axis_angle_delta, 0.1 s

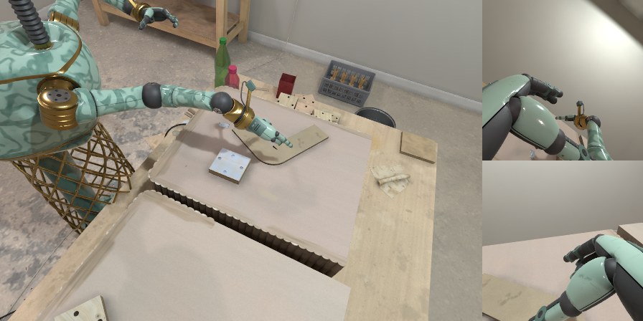R 608 -314 434, 71 19 -68, 26 -96 1, 59, tips 13 -10 103, 12 85 105, 5 37 62. L 353 92 580, -19 -98 3, -97 18 -14, 81, tips 13 10 103, 18 -89 104, 3 -89 105. Camera 278 -789 1039, 25 55 -80, 94 -33 7

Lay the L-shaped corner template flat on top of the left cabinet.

right position: -0.1 -0.2 0.0; gripper: 5.9; thumb: 0.0 0.0 0.0; index: 0.0 0.4 -0.1; middle: 0.0 0.0 0.0
left position: 0.0 0.0 0.0; rotation: 0.71 -0.47 0.52 0.1
